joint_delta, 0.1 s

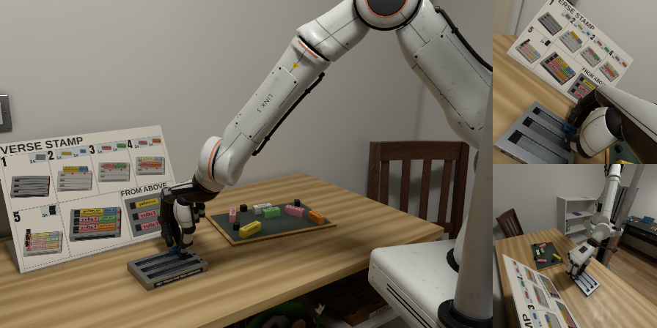R joints -59 35 108 99 -30 -54, 471 516 45, 11 3 -99, 93 35 12, 22, tips 21 45 176, 34 88 177, 9 88 178, -14 58 87, -30 55 79. Torso joints 555. Camera -533 620 548, 92 -24 -29, -25 -97 2

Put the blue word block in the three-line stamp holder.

R505490511460513532501t500500500i500500500m500500500r500500503l500501504
